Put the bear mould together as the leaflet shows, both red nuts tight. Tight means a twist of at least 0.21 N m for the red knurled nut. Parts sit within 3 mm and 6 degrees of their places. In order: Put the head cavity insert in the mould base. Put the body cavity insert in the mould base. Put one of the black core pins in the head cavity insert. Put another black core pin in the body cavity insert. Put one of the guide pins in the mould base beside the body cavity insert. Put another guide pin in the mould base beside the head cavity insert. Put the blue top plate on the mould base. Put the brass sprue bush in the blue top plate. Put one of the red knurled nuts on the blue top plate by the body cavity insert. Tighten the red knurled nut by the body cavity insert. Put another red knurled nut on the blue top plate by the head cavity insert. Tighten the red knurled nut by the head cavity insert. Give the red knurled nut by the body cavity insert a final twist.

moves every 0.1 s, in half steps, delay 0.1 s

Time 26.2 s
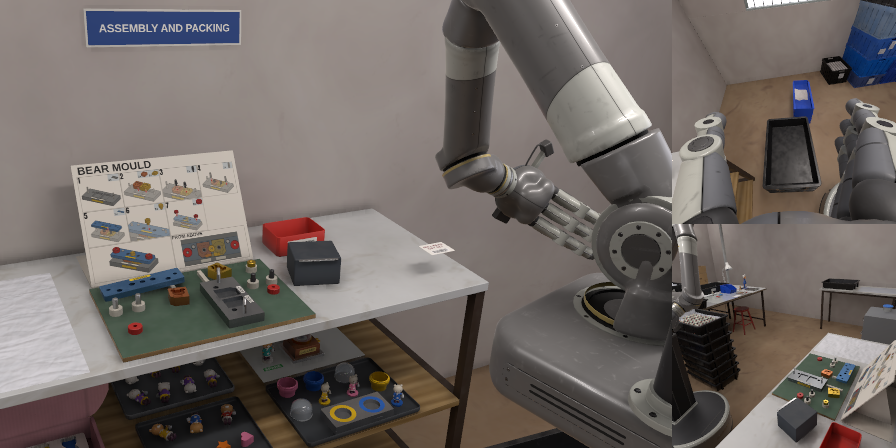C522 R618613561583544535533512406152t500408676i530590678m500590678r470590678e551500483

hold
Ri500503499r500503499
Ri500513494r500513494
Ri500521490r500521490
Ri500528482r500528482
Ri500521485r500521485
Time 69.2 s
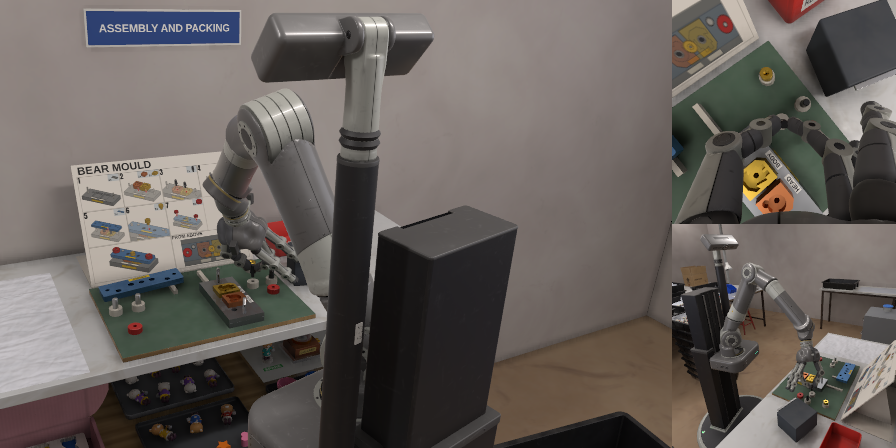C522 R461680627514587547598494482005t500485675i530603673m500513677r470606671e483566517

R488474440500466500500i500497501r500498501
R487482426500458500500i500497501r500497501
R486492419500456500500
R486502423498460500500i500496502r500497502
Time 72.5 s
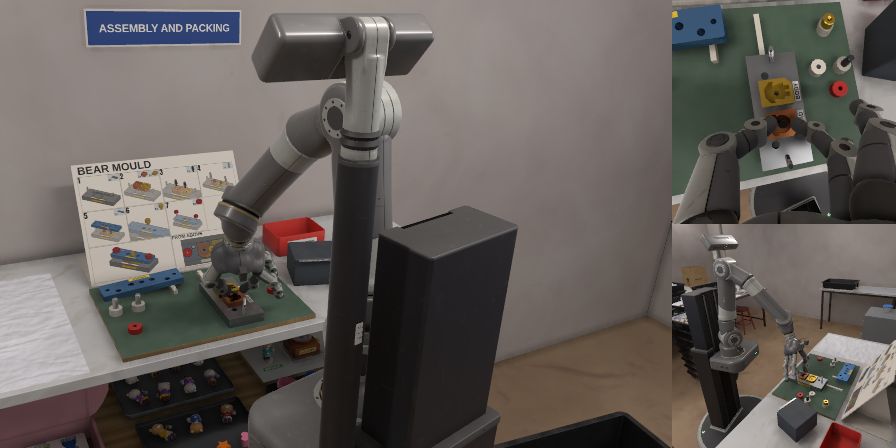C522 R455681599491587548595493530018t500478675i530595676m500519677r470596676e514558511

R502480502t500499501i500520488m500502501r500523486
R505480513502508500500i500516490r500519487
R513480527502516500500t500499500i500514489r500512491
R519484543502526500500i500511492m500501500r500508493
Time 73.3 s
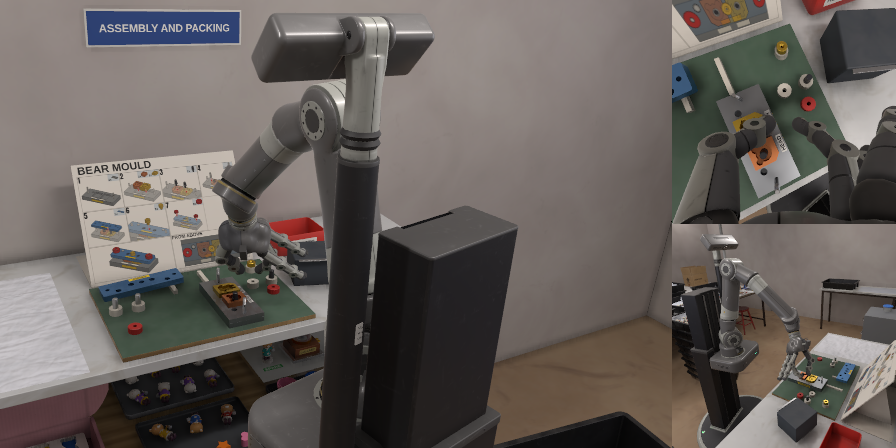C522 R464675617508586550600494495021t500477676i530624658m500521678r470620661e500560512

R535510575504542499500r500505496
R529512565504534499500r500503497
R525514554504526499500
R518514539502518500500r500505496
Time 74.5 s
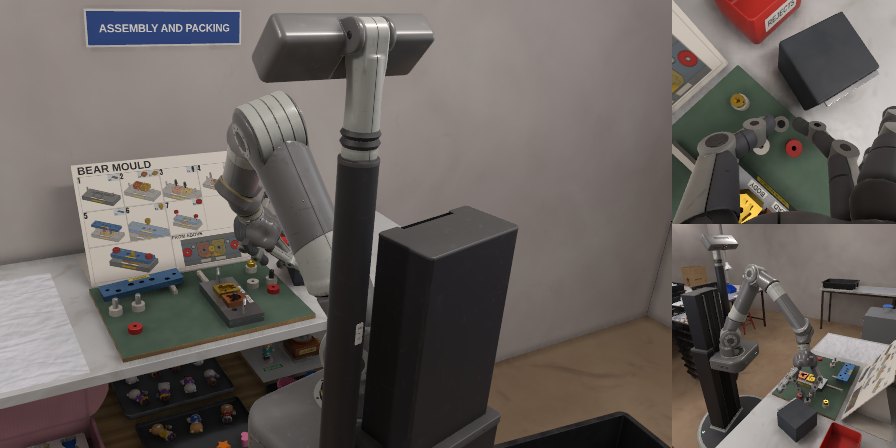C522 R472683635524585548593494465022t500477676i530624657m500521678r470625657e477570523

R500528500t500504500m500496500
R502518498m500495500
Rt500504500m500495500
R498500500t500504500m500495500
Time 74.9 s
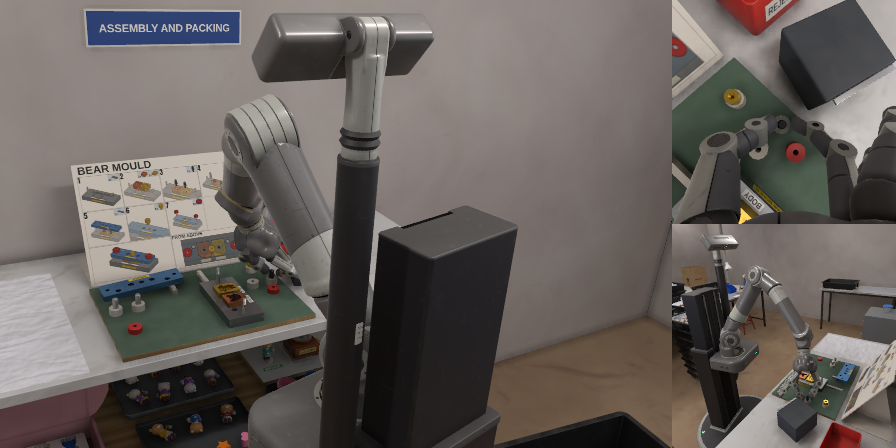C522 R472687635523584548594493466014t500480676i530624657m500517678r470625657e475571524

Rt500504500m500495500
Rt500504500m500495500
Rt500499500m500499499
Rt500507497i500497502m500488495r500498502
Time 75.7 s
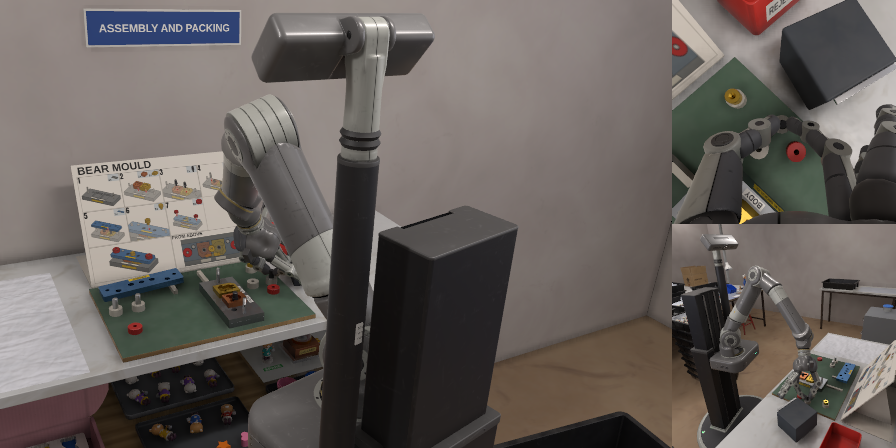C522 R472687635523584548594494466005t500484675i530617663m500512677r470618662e475571524

R500492500i500492506r500492506
R502484500i500492505r500493505
R502478500i500492505r500497502
R498474498i500492505
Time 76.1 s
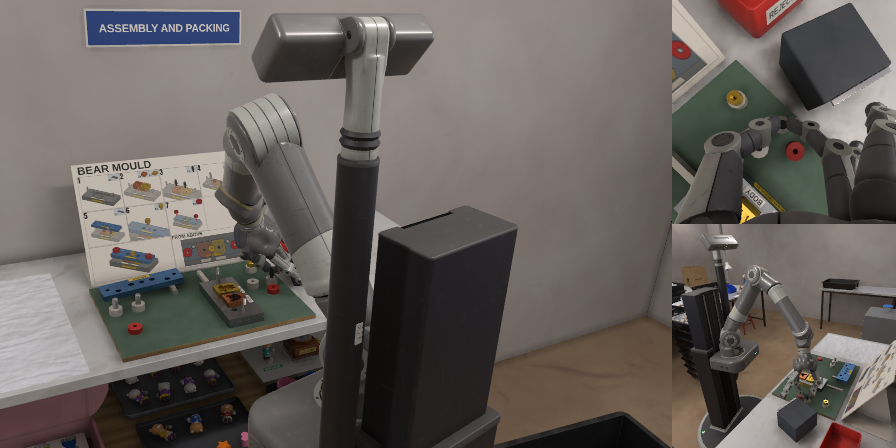C522 R472684636523584548594494466005t500484675i530607670m500512677r470607671e476570523

R490468490500492500500i500492505
R482466478500482500500i500492504
R468470460500468500500
R452476447500456500500
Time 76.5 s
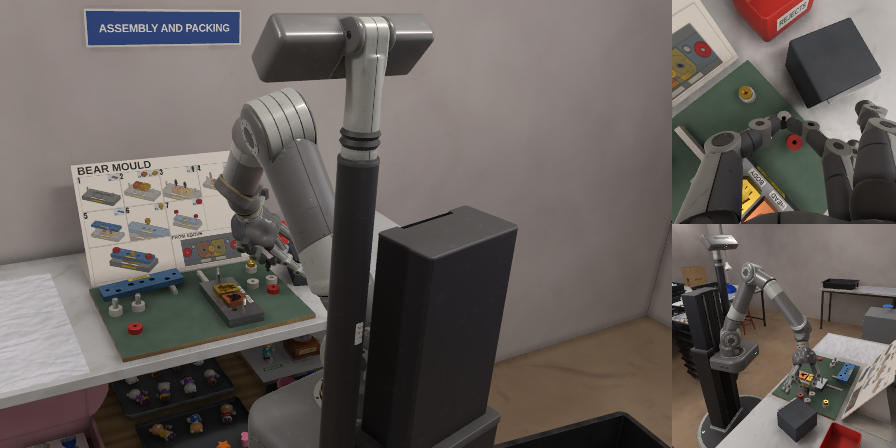C522 R468677631516584551598494480005t500484675i530598675m500512677r470605672e485565517

R444484435500448500500i500497501
R441494430500446500500
R444504437498450500500
R452510447498460500500
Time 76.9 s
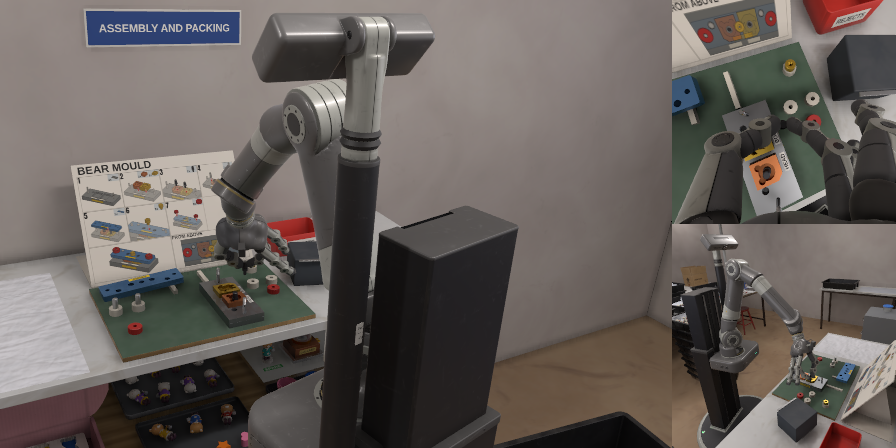C522 R455676616496584553598493519005t500484675i530596676m500512677r470605672e501560512

R465512462500474502500
R477512473500484502500
R489508485
hold
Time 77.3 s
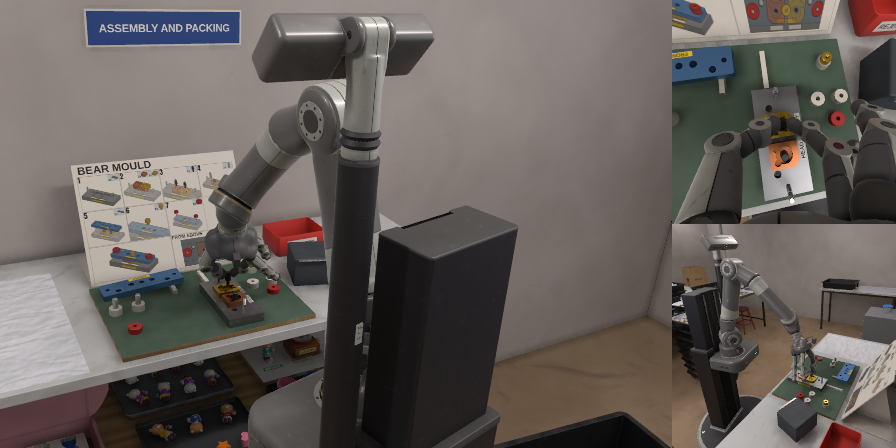C522 R449678610488584552594494532005t500484675i530595676m500512677r470605672e504559511

hold
hold
R500508502498500500500
R500514502
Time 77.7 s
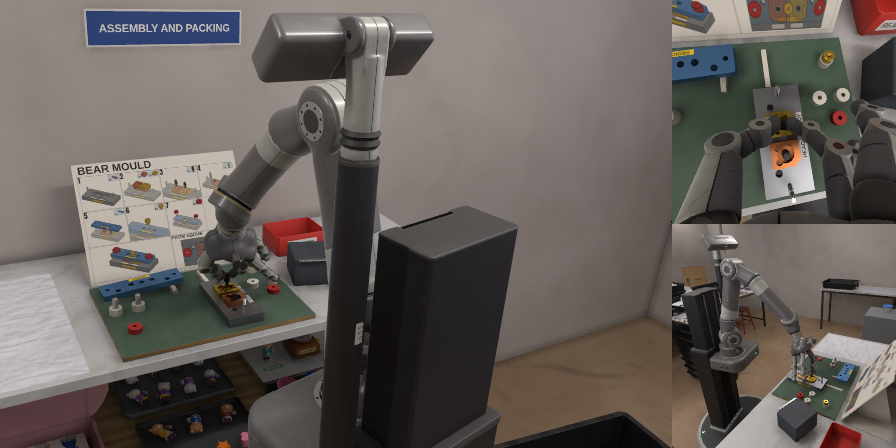C522 R449679610488585552594494532005t500484675i530595676m500512677r470605672e504560512

R500514502
R502510500
R500508500
R500508500
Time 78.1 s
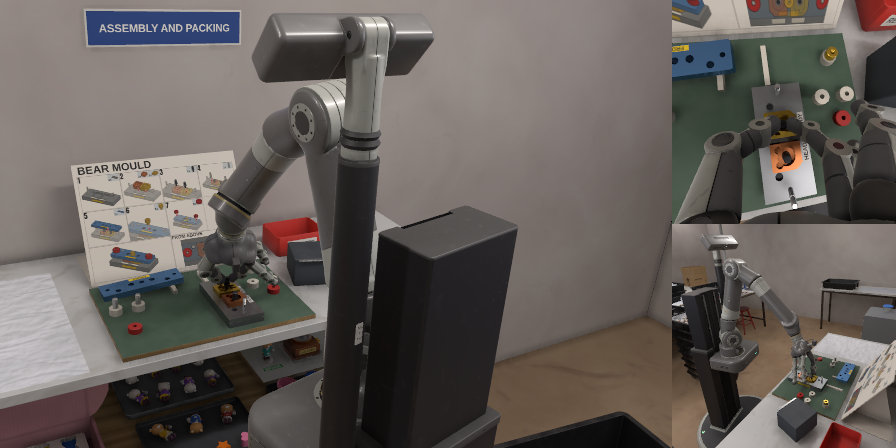C522 R449681610488585551594494532005t500484675i530595676m500512677r470605672e501560512

R500506500
R500506500
hold
hold
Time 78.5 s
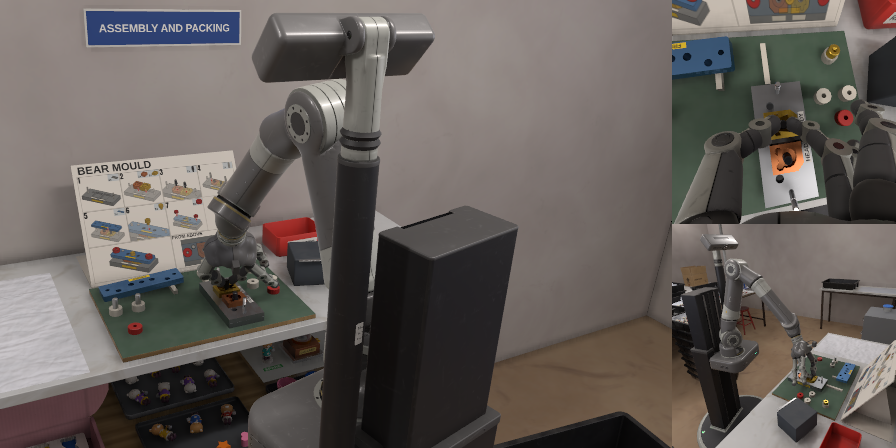C522 R449683610488585551594494532005t500484675i530595676m500512677r470605672e499560512

hold
Rt500510496m500485493r500501499
R500498500t500501500m500499500r500501500
Rt500498500m500501500r500501500
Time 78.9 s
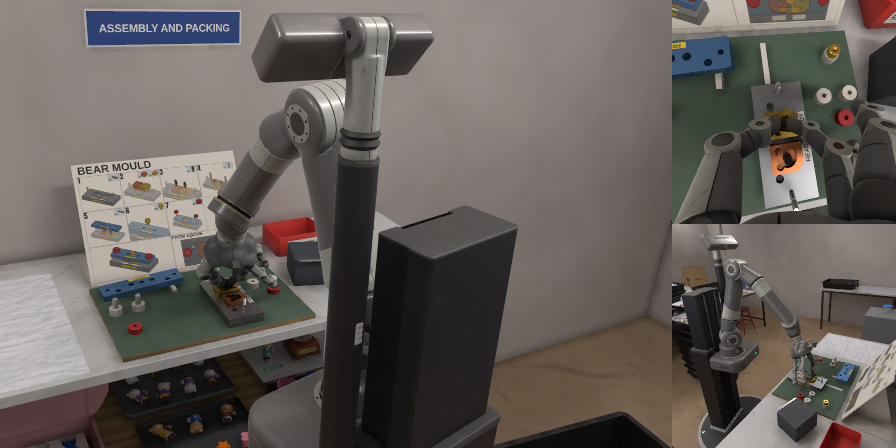C522 R449683610488585551594494532007t500484675i530595676m500513678r470604673e500560512

Rt500497500m500502500
Rt500496499m500503499
Rt500496500i500502499m500504500r500501499
Ri500504498m500504500r500503498
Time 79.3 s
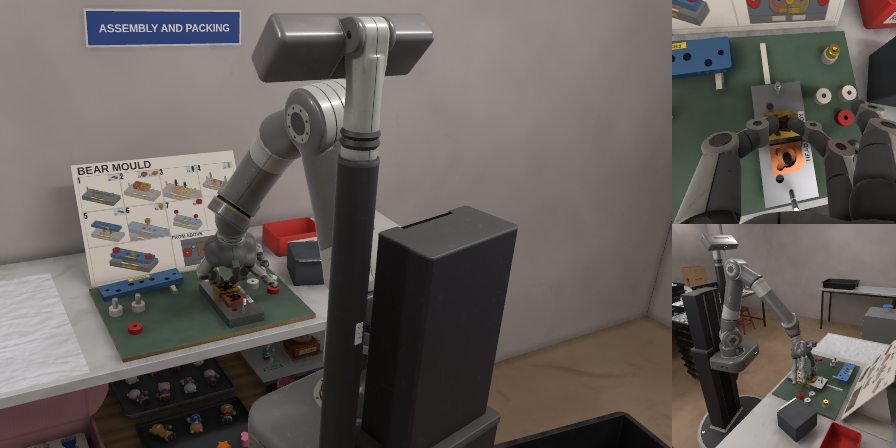C522 R449682610488585551594494532014t500480675i530596676m500517678r470604673e500560512

Ri500515492m500503500r500511492
R500498500i500517490m500502500r500511492
R500494500i500516490r500516488
R502488500i500515490m500501500r500514489
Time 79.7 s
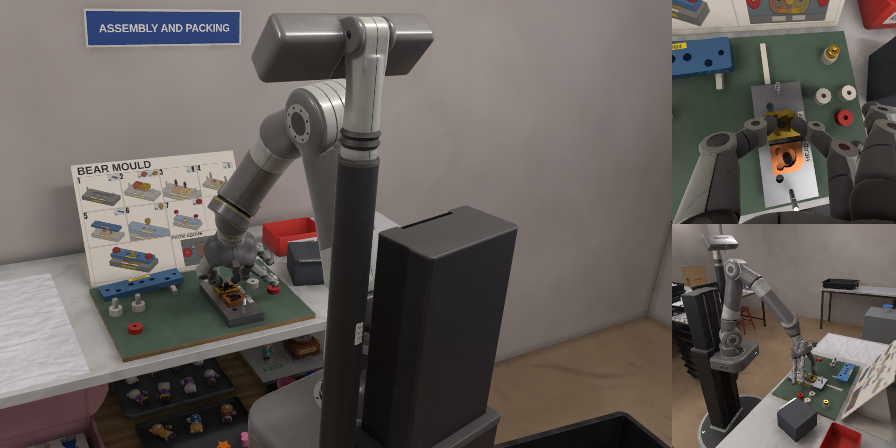C522 R449682610488585551594494532018t500478675i530611667m500520678r470610669e500560512

R502482500i500511492r500511492
R498480500t500498500i500509493m500502500r500505496
R483478494500496500500r500505496
R466478489500492500500r500505496
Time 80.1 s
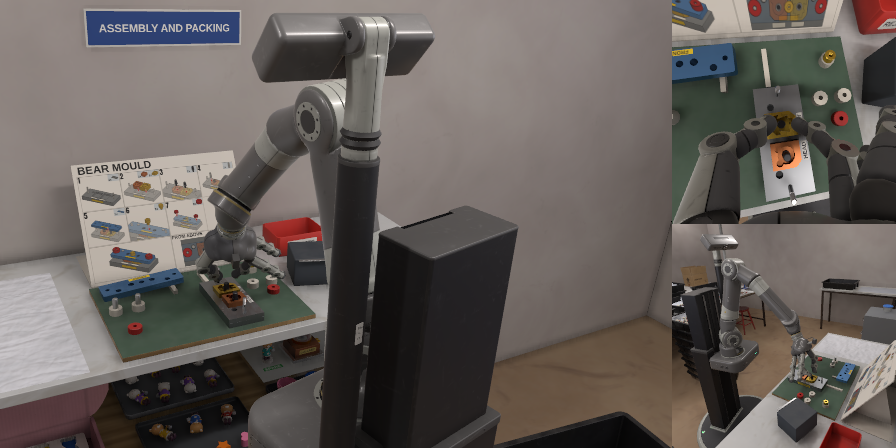C522 R447678610487585551594494533021t500477675i530623658m500521678r470621660e504559511

R445482482502488500500
R425488476502486500500i500501499
R406494470502482500500
R395498465502480502500
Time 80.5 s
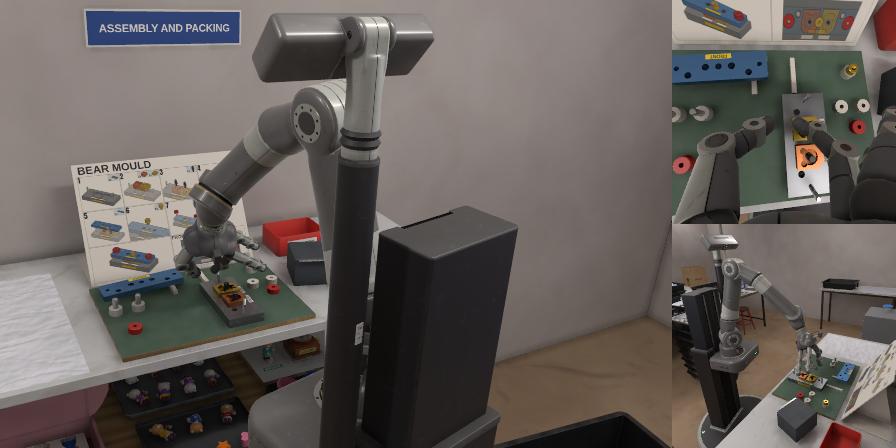C522 R431675605482584551590493543022t500476675i530624657m500522678r470624657e500560510

R395504465503480503500
R401510467503480503500
R414514472502484502500
R431516477500488502500
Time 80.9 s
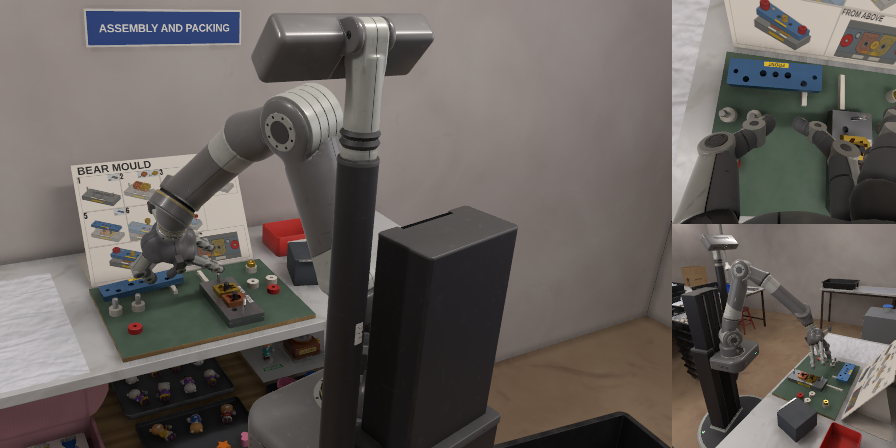C522 R410677597474583549583493555022t500476675i530625657m500522678r470624657e488563509

R452516484500492502500
R470514489502494502500
R485508495
R496504499
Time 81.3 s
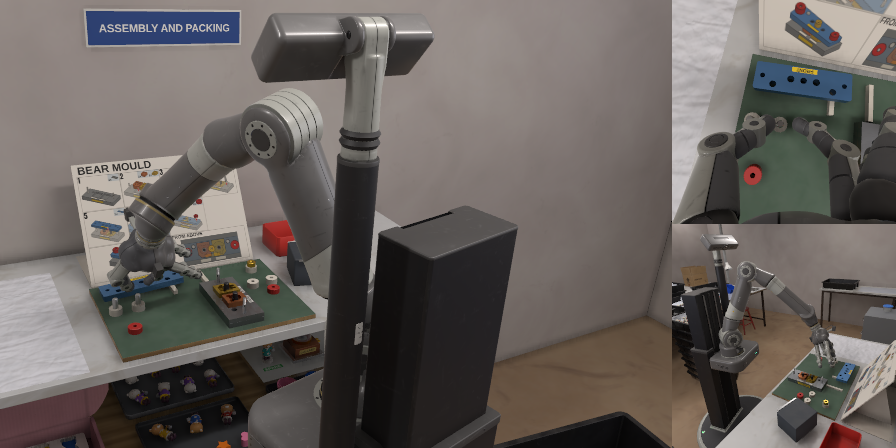C522 R402680595471583548581494559022t500476675i530625657m500522678r470624657e483565509

hold
hold
R500514500498498500500
R502528502
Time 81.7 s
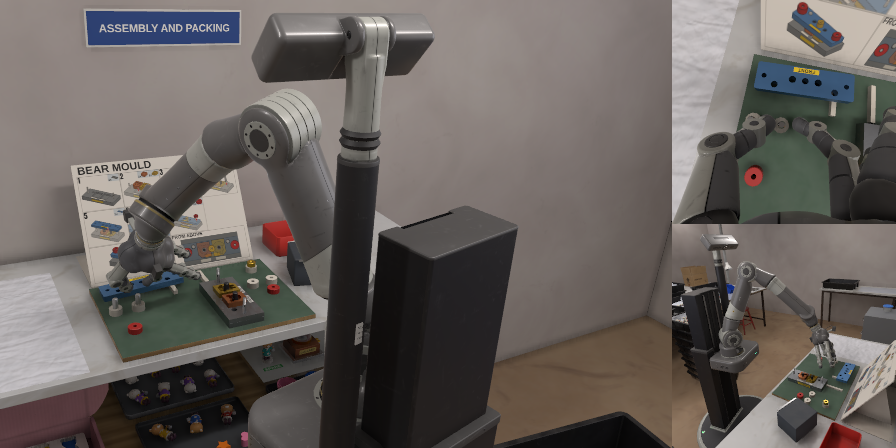C522 R402681595471583548580494559022t500476675i530625657m500522678r470624657e482566510

R502532502500498500500
R500528500t500503500m500496500
R500516500t500504500
R500506500m500496500
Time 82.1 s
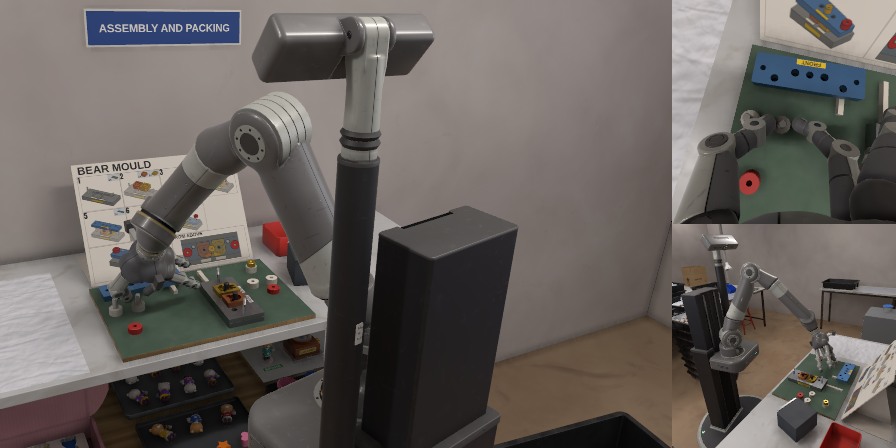C522 R402687595470583548580494560018t500478675i530625657m500519678r470624657e479567510

Rt500504500m500495500
Rt500504500
Rt500504500m500495500
R500500500t500504500m500495500
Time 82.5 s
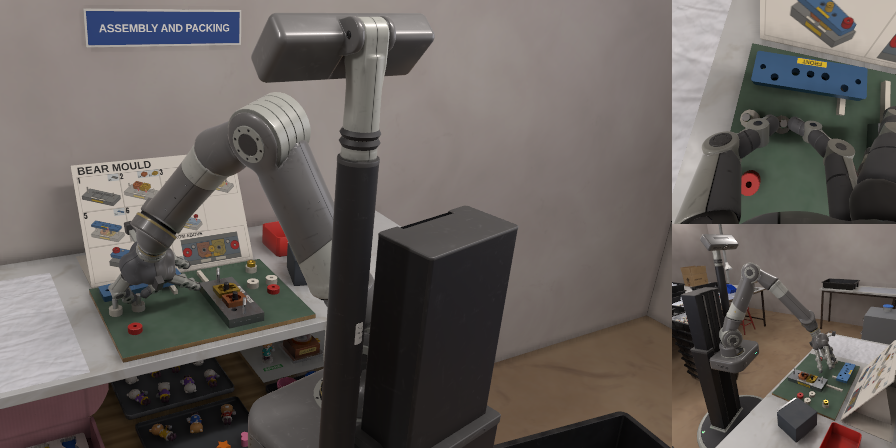C522 R402687595470583548580494560010t500482676i530625657m500515678r470625657e479567510

Rt500499500m500499500
Rt500507497i500497503m500488495r500497502
Rt500514494i500493506m500477489r500494505
Rt500520491m500470484r500493506
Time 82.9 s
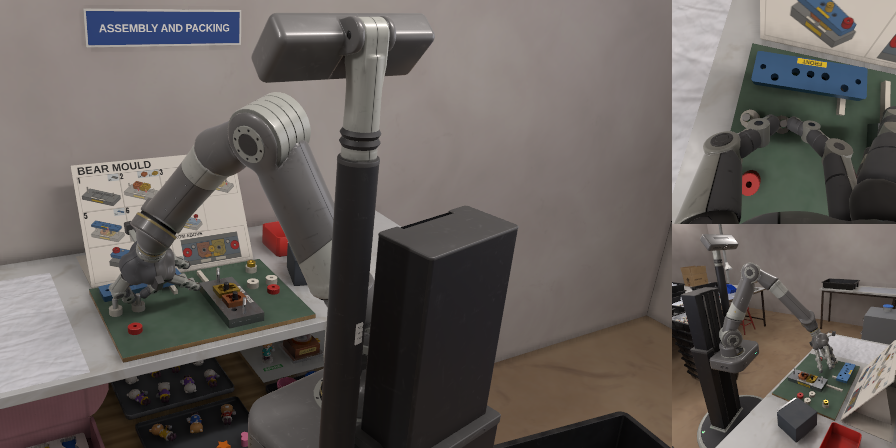C522 R402687595470583548580494560006t500483675i530621660m500512678r470621660e479567510

Ri500492506r500492506
R500492500t500520491i500492506r500492506
R500482500i500492506m500471484r500492506
R500472500i500492505r500492505
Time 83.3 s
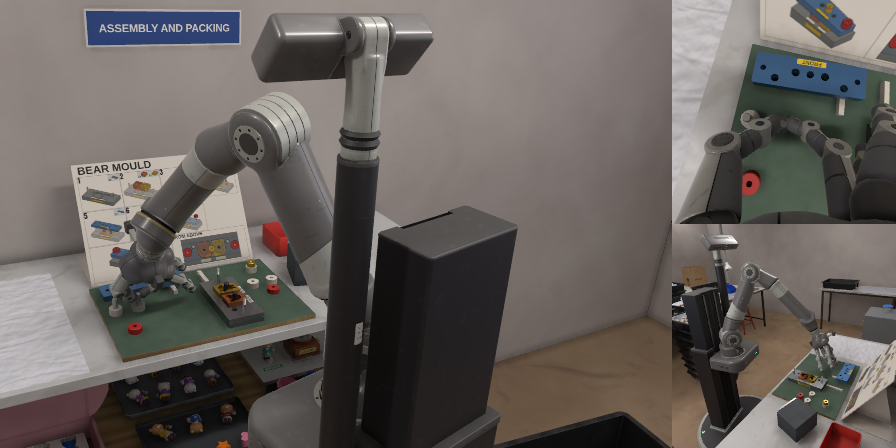C522 R402685595470583548580494560005t500484675i530613666m500512677r470613666e480567510

R502468500i500492505r500492505
R511468506i500492505r500492505
R526470514500504500500i500492505r500492505
R546472524500506500500i500492504r500492505
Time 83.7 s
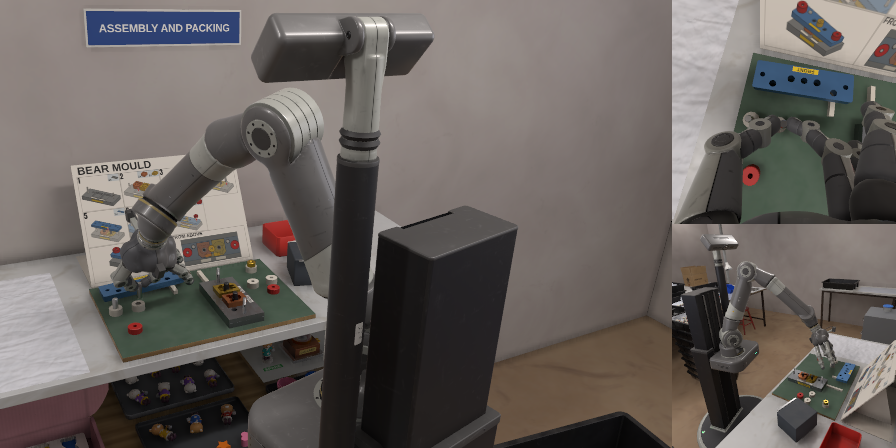C522 R404678597471583548580494559005t500484675i530604672m500512677r470604672e486564510

R563476532500508500500
R582484540498510500500
R592490546498512500500i500496502r500499500
R592496548500512500500
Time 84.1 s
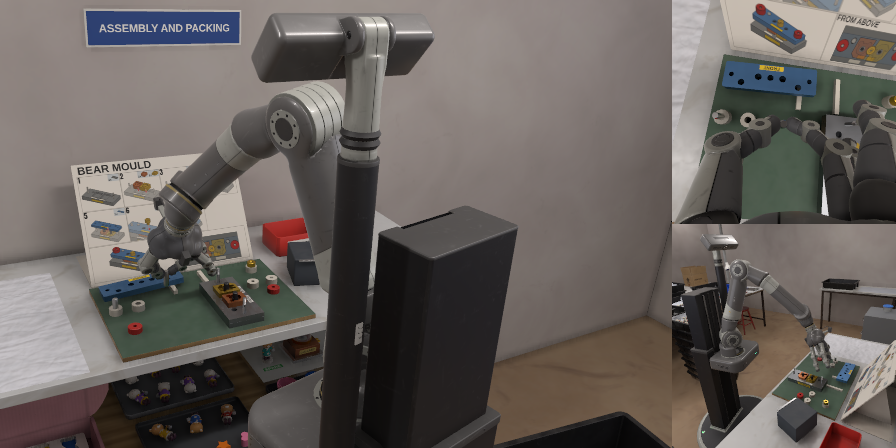C522 R421674605474583549584495553005t500484675i530598675m500512677r470598676e496561512

R587504545500510498500
R574510536500508498500r500499500
R559512529500506500500r500498501
R544512522500504500500
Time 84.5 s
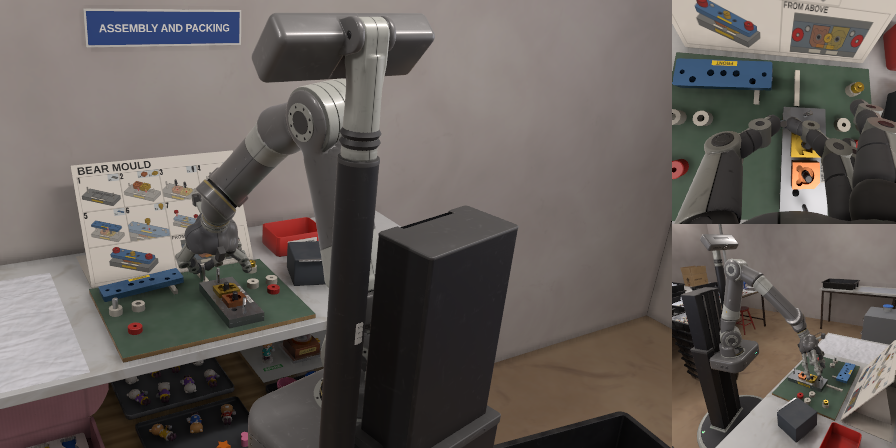C522 R438676613477583551587495548005t500484675i530595677m500512677r470597675e501560514

R529512516500504498500
R513508507
hold
hold
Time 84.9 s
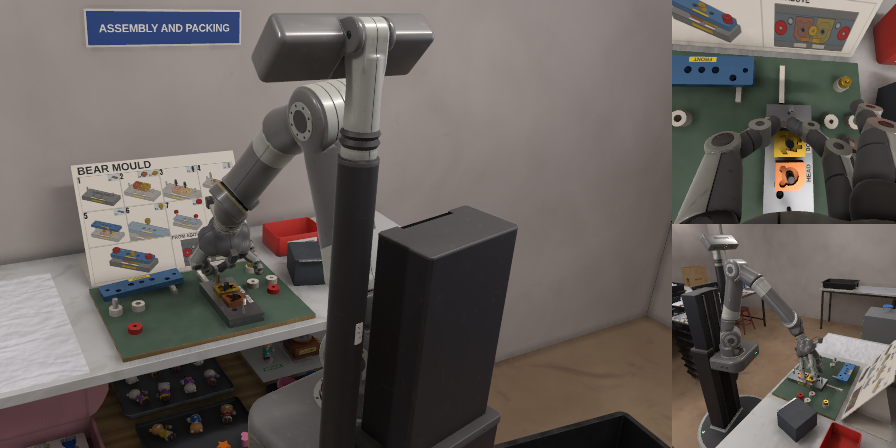C522 R442678615479583551588494547005t500484675i530595677m500512677r470596676e501560515

hold
R502508502502500500500
R501516504
R500516502502500502500
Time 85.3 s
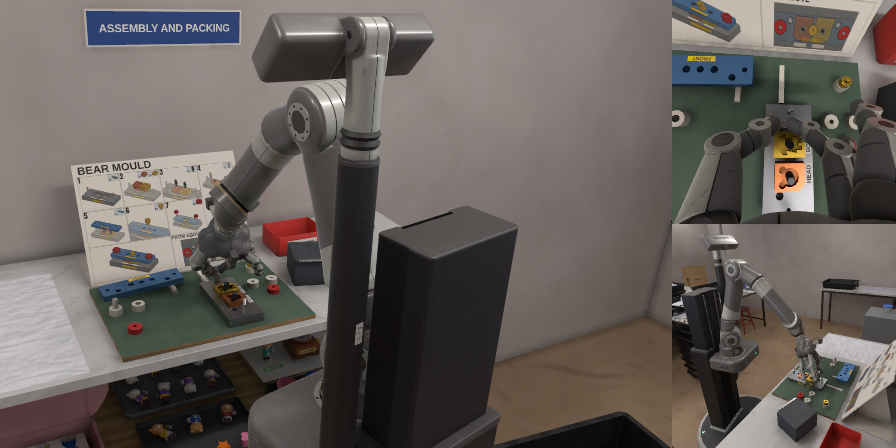C522 R442680616479583552588494547005t500484675i530595677m500512677r470596676e499561515

R500510500
R502508500
R500508500
R500510500
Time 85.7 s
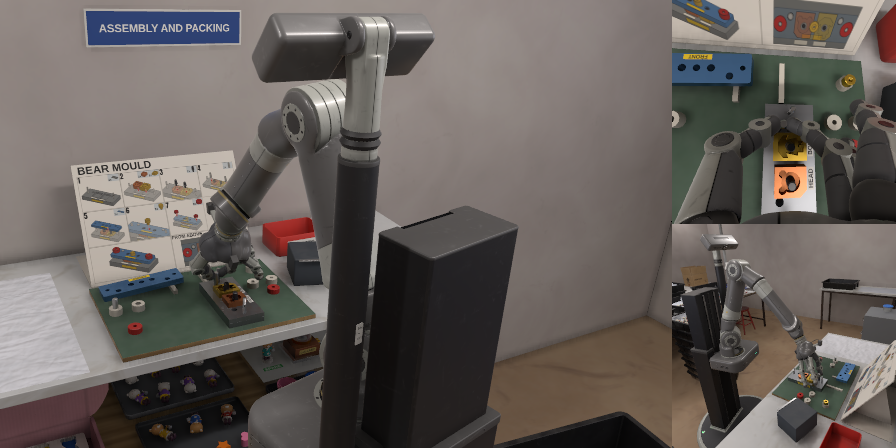C522 R442682616478582552588494547005t500484675i530595677m500512677r470596676e498561516

R500512498
hold
hold
R502510500
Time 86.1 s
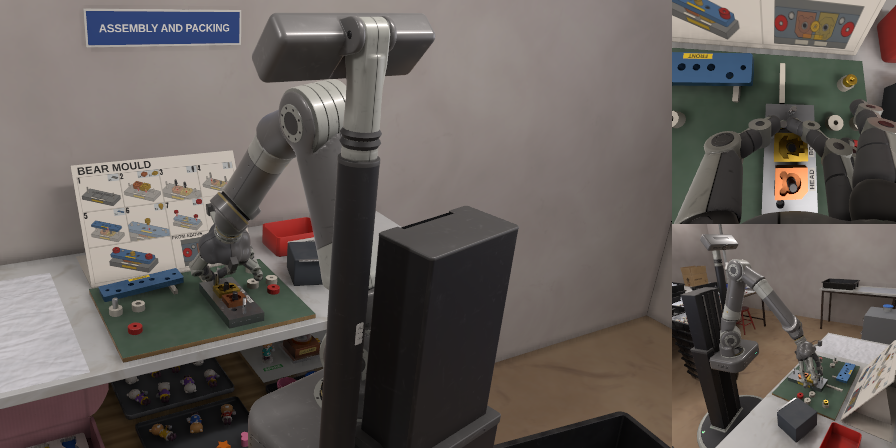C522 R442682616477582553588494547005t500484675i530595677m500512677r470596676e497561516

hold
hold
R502504500
R502498500
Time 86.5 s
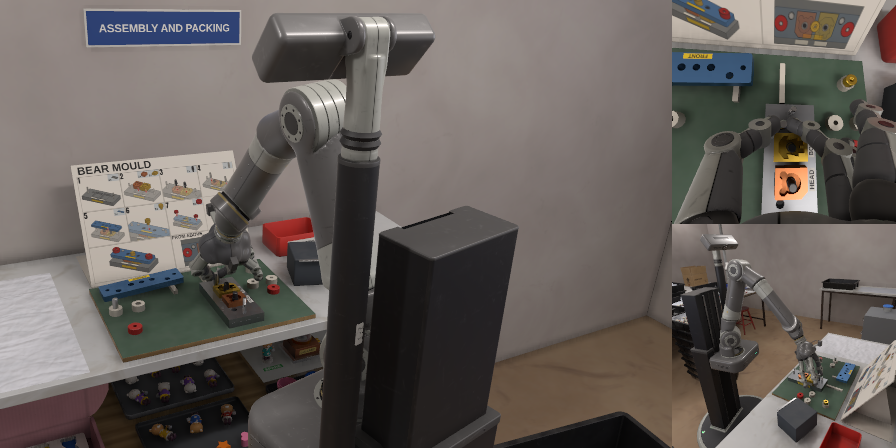C522 R442682616478582552588494547005t500484675i530595677m500512677r470596676e497561516

R500492500
R500490500
R500492500
hold
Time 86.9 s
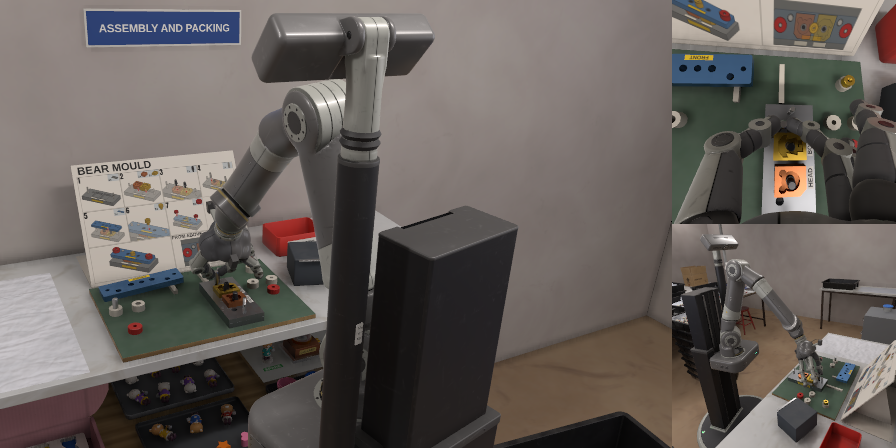C522 R442680616478582552588494547005t500484675i530595677m500512677r470596676e499561515

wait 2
R500502498
R500506498
R500508500
R500508500
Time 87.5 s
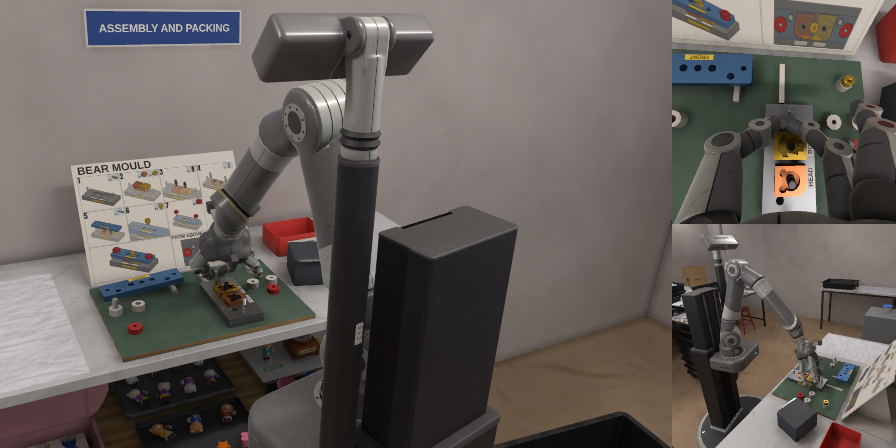C522 R442681616478582552588494547005t500484675i530595677m500512677r470596676e498561515

R500508500
R500510500
R500508500
hold
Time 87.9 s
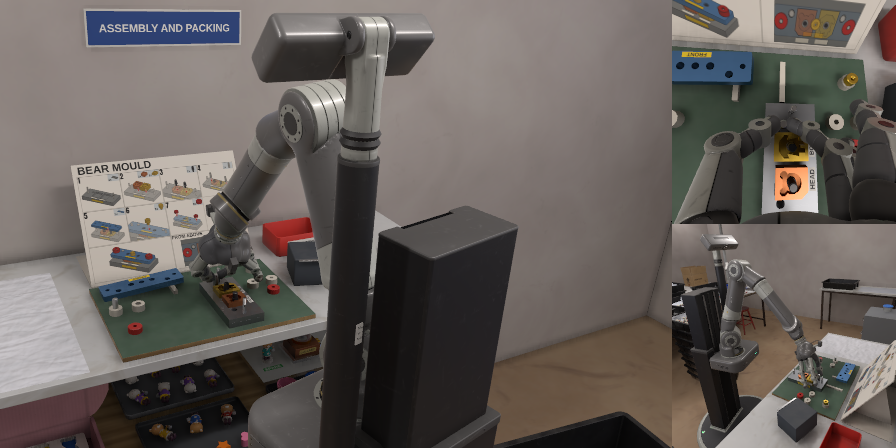C522 R442683616478582552588494547005t500484675i530595677m500512677r470596676e496562516

hold
R500502500t500515494m500478490r500499500
R500504500t500505498m500492497
Rt500499500m500501500r500501500
